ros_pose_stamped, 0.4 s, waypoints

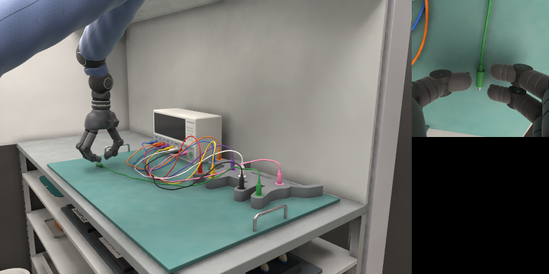R 633 -28 933, 0 8 -100, -100 5 1, 20, tips 0 -22 159, 15 21 160, -15 20 160. Base. Camera -10 -1005 1230, 76 61 -19, 63 -78 0
pose: {position: {x: 0.6330, y: -0.0281, z: 0.9326}, orientation: {x: -0.688, y: 0.724, z: 0.030, w: 0.027}}
gripper: {position: 0.0201}
thumb: {thumb_x: 0.0000, thumb_y: -0.0221, thumb_z: 0.1586}
index: {index_x: 0.0152, index_y: 0.0208, index_z: 0.1599}
middle: {middle_x: -0.0152, middle_y: 0.0203, middle_z: 0.1596}
base: {forward: 0.0000, left: 0.0000, turn_left: 0.000}

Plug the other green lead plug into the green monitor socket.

pose: {position: {x: 0.6328, y: -0.0281, z: 0.9038}, orientation: {x: -0.687, y: 0.725, z: 0.027, w: 0.022}}
gripper: {position: 0.0200}
thumb: {thumb_x: 0.0000, thumb_y: -0.0220, thumb_z: 0.1586}
index: {index_x: 0.0152, index_y: 0.0205, index_z: 0.1597}
middle: {middle_x: -0.0152, middle_y: 0.0202, middle_z: 0.1597}
